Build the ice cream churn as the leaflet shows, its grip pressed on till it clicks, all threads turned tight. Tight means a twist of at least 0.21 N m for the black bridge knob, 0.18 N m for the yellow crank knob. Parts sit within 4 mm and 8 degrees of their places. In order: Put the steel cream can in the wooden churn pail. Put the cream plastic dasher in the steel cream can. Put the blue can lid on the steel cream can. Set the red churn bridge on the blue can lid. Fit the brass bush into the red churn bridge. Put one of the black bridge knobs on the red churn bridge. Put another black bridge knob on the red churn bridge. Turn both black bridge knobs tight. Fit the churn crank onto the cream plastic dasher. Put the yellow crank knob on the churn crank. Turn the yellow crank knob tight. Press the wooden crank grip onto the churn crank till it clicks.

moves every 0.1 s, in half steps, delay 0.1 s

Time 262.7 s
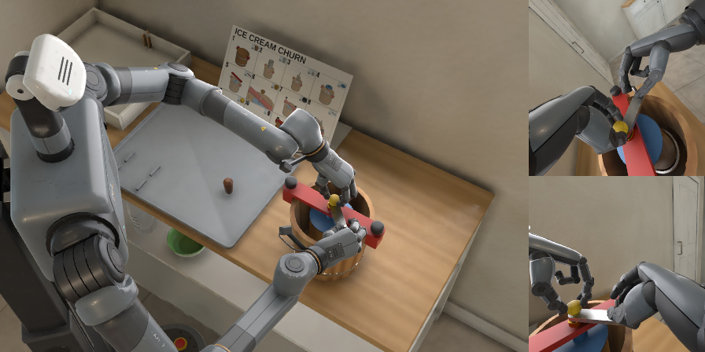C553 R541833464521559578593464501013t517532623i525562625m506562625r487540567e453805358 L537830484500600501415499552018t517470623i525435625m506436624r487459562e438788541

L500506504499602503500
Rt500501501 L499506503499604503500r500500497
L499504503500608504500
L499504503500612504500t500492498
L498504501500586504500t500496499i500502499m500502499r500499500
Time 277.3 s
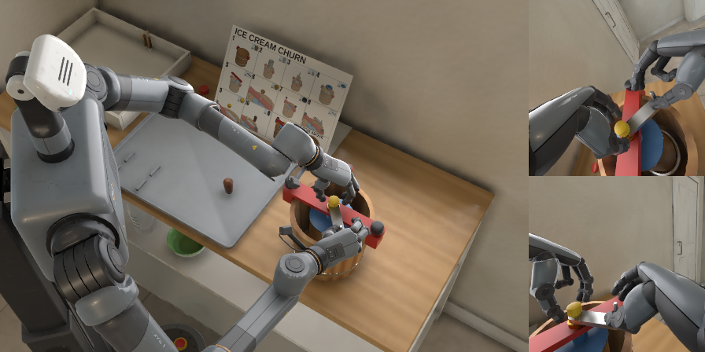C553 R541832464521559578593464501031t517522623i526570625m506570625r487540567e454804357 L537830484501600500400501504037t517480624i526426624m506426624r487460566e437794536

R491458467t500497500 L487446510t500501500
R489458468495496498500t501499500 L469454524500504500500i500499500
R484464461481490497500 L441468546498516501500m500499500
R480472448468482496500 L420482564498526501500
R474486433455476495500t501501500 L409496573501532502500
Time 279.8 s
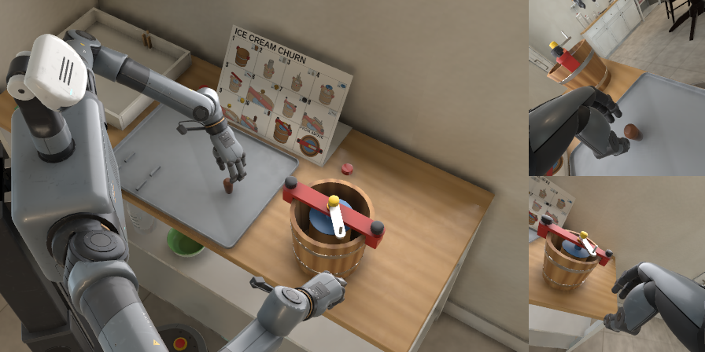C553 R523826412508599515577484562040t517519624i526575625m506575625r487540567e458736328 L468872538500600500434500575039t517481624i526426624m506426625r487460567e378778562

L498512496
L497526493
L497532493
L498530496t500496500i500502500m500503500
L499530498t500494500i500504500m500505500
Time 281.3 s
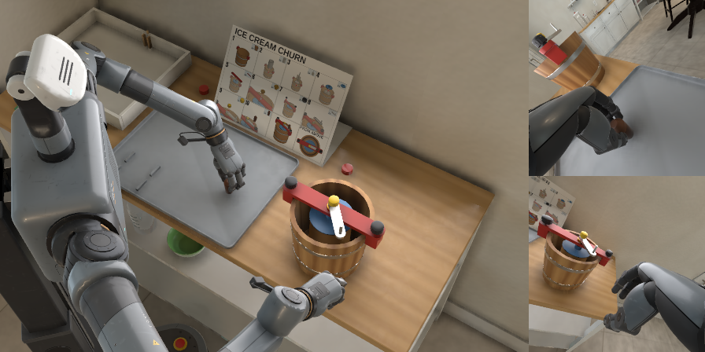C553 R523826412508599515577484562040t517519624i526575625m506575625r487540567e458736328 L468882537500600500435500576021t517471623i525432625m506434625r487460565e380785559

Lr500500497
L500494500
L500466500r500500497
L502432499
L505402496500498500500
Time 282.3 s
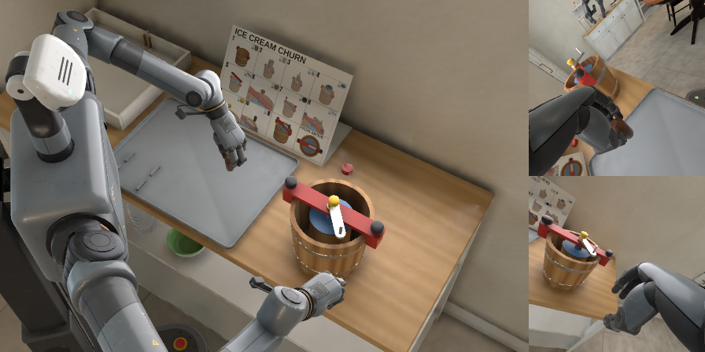C553 R523826412508599515577484562040t517519624i526575625m506575625r487540567e458736328 L471849533500600500434500576020t516470623i525433624m506435624r487459558e377764566

L545394457
L553400450
L562410441
L570422434
L578434426
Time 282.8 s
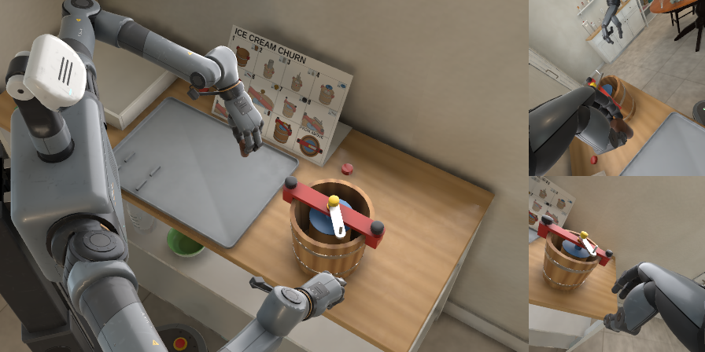C553 R522826412508599515577484562040t517519624i526575625m506575625r487540567e458736328 L483821521500600500435500576020t516470623i525433624m506435624r487458556e386759568

L582446420
L586458416
L587470414
L587480412
L588490411
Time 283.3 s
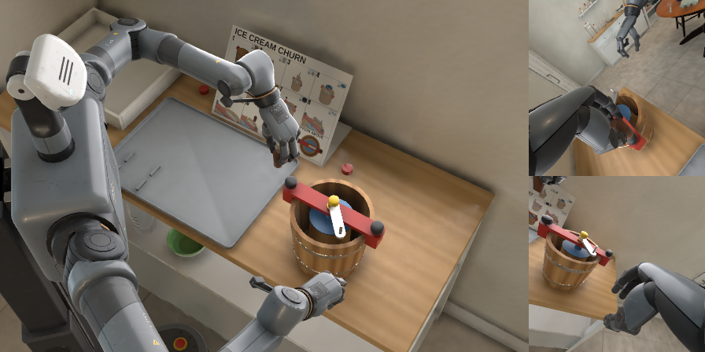C553 R523826413508599515577484562040t517519624i526575625m506575625r487540567e458736328 L505807499499600500435500576020t516470623i525433624m506435624r487458556e415772563

L589500413
L589510413500500496500
L587520414
L583528418
L569536432
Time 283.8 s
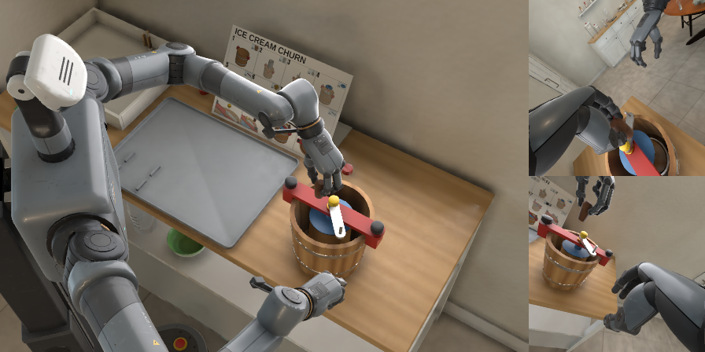C553 R523826412508599515577484562040t517519624i526575625m506575625r487540567e458736328 L529808475499600500435499576020t516470623i525433624m506435624r487458556e443777545

L551538451
L527526476
hold
hold
hold
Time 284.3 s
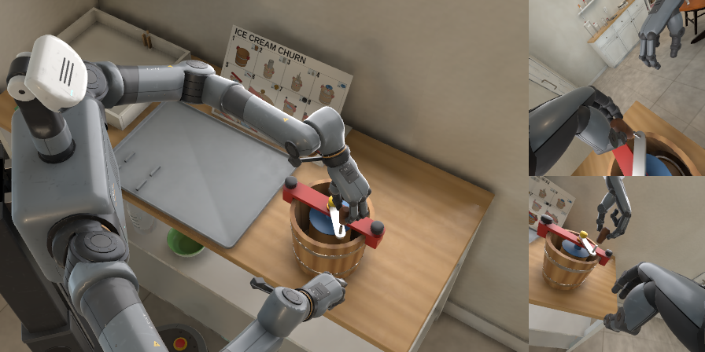C553 R523827412508599515577484562040t517519624i526575625m506575625r487540567e458736328 L540815464500600500435500576020t516470623i525433624m506435624r487458556e452778532

L501500502
hold
L501502497
L497504493
L494508492
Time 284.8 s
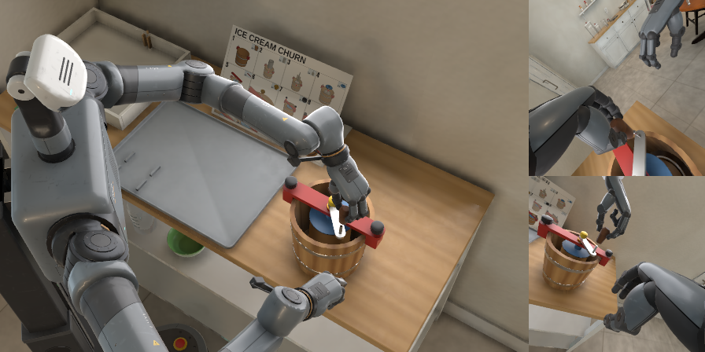C553 R523827412508599515577484562040t517519624i526575625m506575625r487540567e458736328 L541815464500600499435501576020t516470623i525433624m506435624r487458556e452778533

L496512495
L497514499
L497514499
L499512498
hold
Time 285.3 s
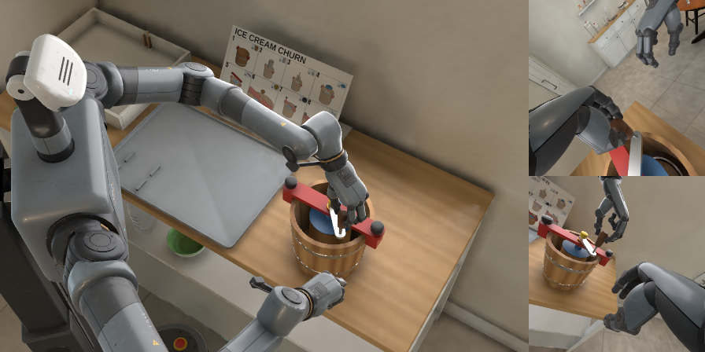C553 R523826412508599515577484562040t517519624i526575625m506575625r487540567e458736328 L540818463500600499434501576020t516470623i525433624m506435624r487458556e451780532

hold
hold
hold
L501496502
L500488500
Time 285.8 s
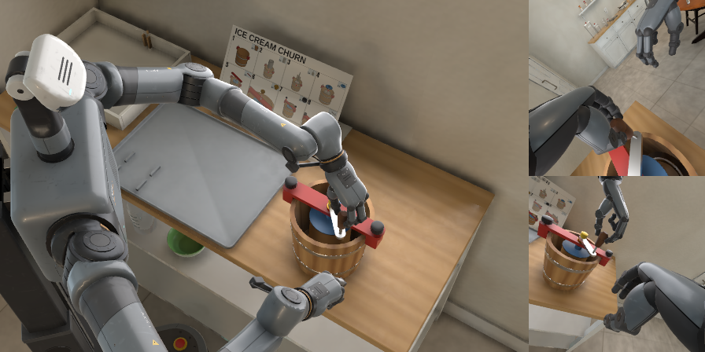C553 R523826412508599515577484562040t517519624i526575625m506575625r487540567e458736328 L540818463500600499435501576020t516470623i525433624m506435624r487458556e452780532

L500488500
hold
hold
hold
L500504500
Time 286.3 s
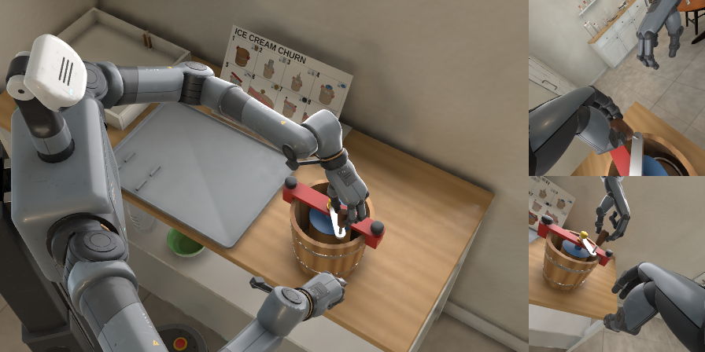C553 R523826412508599515577484562040t517519624i526575625m506575625r487540567e458736328 L540816463500600499435501576020t516470623i525433624m506435624r487458556e452779532

L500508500
L500512500
L500512500
hold
hold
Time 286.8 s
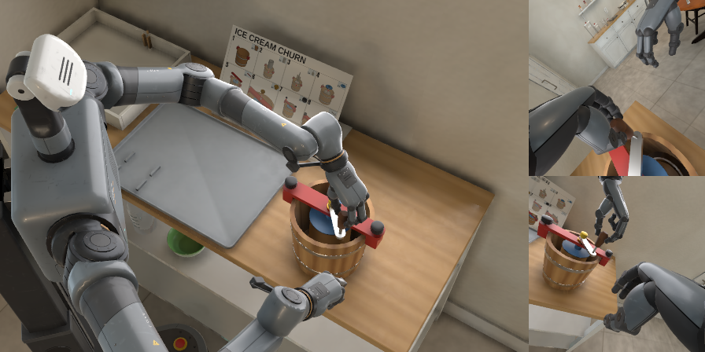C553 R523826412508599515577484562040t517519624i526575625m506575625r487540567e458736328 L540818463500600499434501576020t516470623i525433624m506435624r487458556e452780532

L498506501
hold
L500504500
L500496500
L500486500e504488505
L500486500
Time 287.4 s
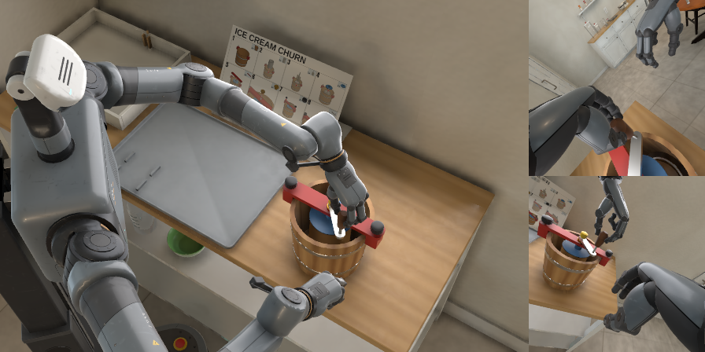C553 R523826412508599515577484562040t517519624i526575625m506575625r487540567e458736328 L540818463500600499434501576020t516470623i525433624m506435624r487458556e452780532

hold
hold
hold
L499500503495500498500
L497500503492500497500
L494504502494500496500
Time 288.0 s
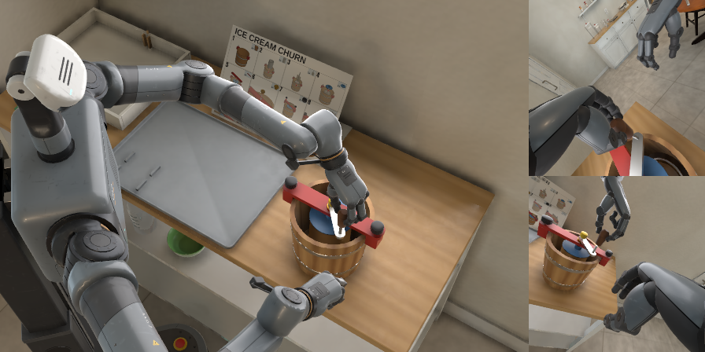C553 R523826412508599515577484562040t517519624i526575625m506575625r487540567e458736328 L540816463501600498435502576020t516470623i525433624m506435624r487458556e451779533

L496508500
L497512499
L500512500
L500508500
hold
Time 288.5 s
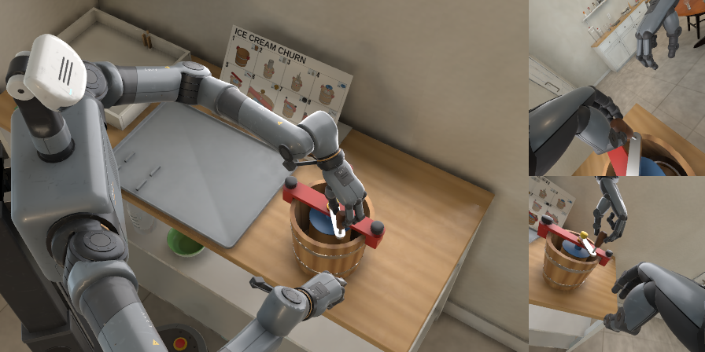C553 R523826412508599515577484562040t517519624i526575625m506575625r487540567e458736328 L539818463502600495435505575020t516470623i525433624m506435624r487458556e450781534

hold
L500512500t505471489i499516495m500516493r500499500
L500524500t507458479i498524491m500522489
L501530502t507456477i498525490m500523488
L501530502t507455476i498525490m500523488
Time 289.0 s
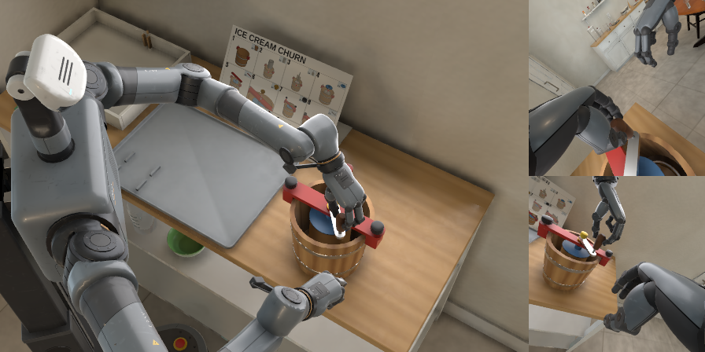C553 R523826412508599515577484562040t517519624i526575625m506575625r487540567e458736328 L539821463502600495435505575019t517470623i525433624m506436624r486457556e449782533

L500528500
L500524500
L498528501
L498536501
L498534501t507455475i498524491
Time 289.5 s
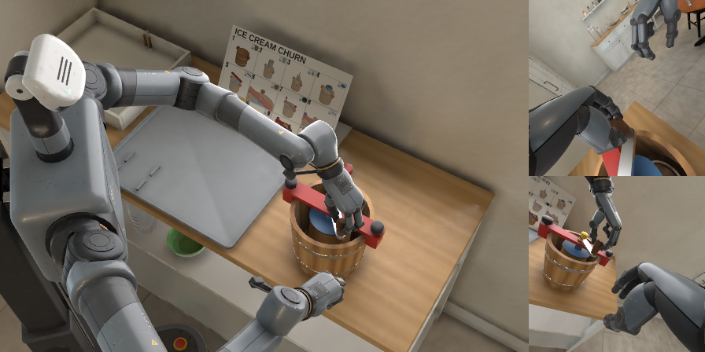C553 R522826412508599515577484562040t517519624i526575625m506575625r487540567e458736328 L539826463504600495434506575019t517469623i525433624m506436624r486457556e449784532

L498532501
L501516502
L499500503
L501490502
L501482502
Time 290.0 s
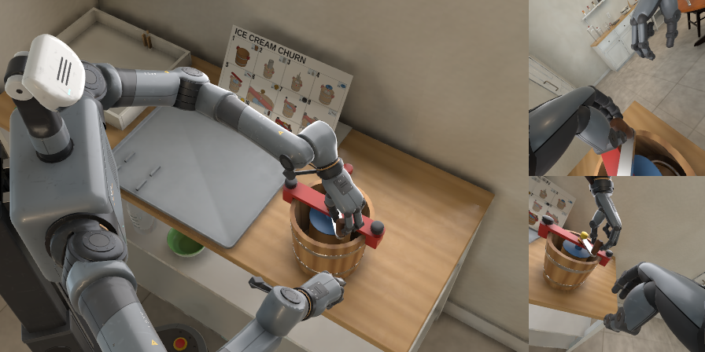C553 R522826412508599515577484562040t517519624i526575625m506575625r487540567e458736328 L539826463503600495434505575019t516469623i525433624m506436624r486457556e449784532

hold
L497488497
hold
hold
hold
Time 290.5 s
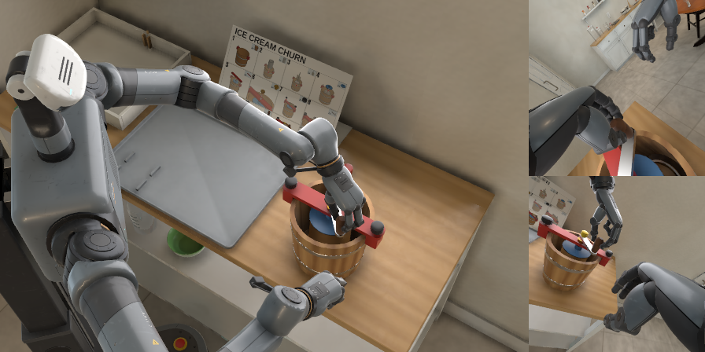C553 R523826413508599515577484562040t517519624i526575625m506575625r487540567e458736328 L539824463502600495434505575019t516470623i525434624m506436624r486457556e449783533

L506500500500492500500t507457477i498523492m500521490
L513504501500480500500t506462481i498520493m500519491
L521504504500468500500t505465484i499518494m500517493
L529500507499460498500t505467486i499516495m500516493
L531496511501456497500t504469487i499515495m500515494
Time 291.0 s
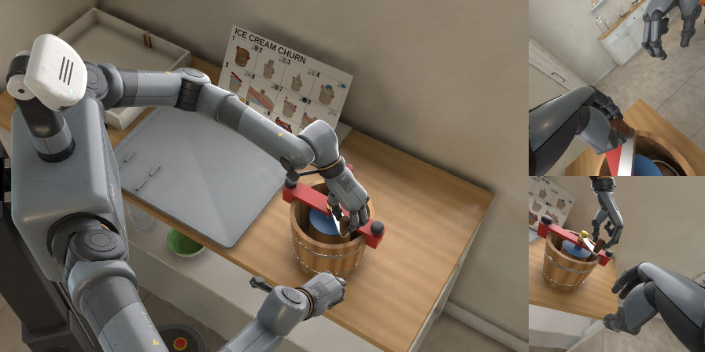C553 R523826413508599515577484562040t517519624i526575625m506575625r487540567e458736328 L542825464503600495425505566019t516470623i525433624m506435624r486457556e449784531

L531496511502454499500t504471488i499515496m500514494
L530496514500454500500t504471489i499514496
L527498517499456498500t504472489
L520498516501464497500i499513496m500513495
L512498514502472499500t504473490e503500492
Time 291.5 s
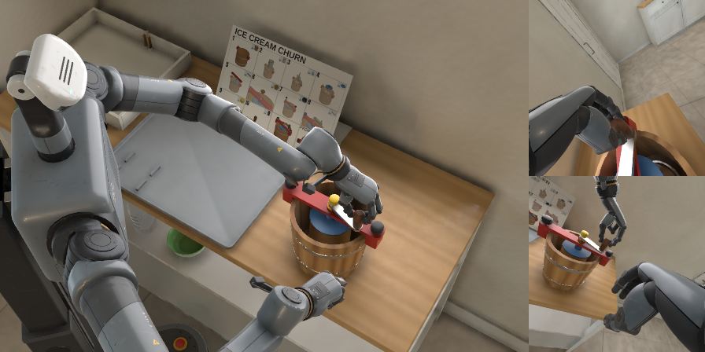C553 R523826413508599515577484562040t517519624i526575625m506575625r487540567e458736328 L550825468504600496404505529020t516471624i525433625m506436624r486457556e450788526

L508498514502476499500
L509498516502478499500
L506500515500478500500
L505498513499480498500
L504498509500488500500
